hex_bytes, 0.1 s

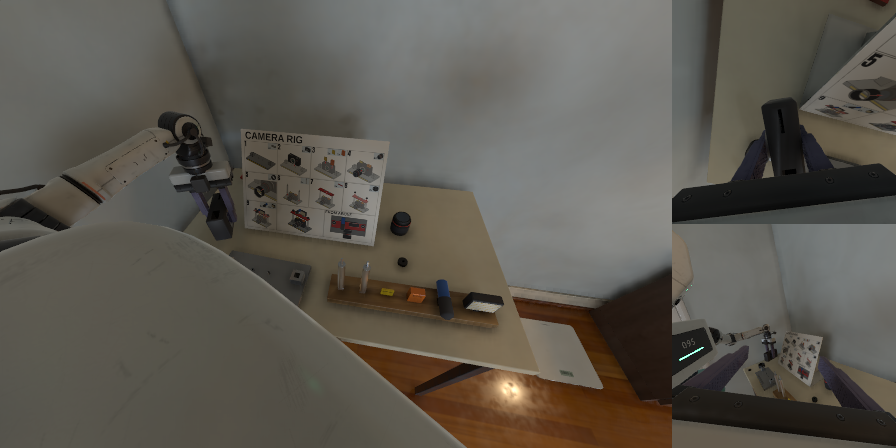R 355 165 106, -77 7 64, 62 34 71, 128. L -330 479 454, 1 100 -8, 97 1 23, 49. Base. Head 38 48. Camera 1360, 0 74 67, 100 0 0

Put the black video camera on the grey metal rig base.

8008008008008008000007638718067EB814696B29800800800800800
